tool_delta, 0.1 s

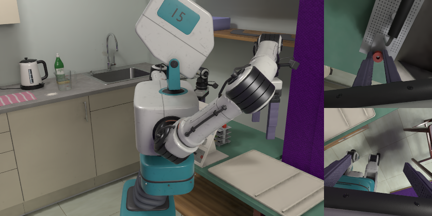R 310 415 964, 0 100 0, 5 0 -100, 128. L 217 704 1816, 0 100 0, -42 0 -91, 23. Base. Camera 821, -1 34 94, 100 2 0

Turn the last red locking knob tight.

R500500500 L500500499500500554494 B500500500
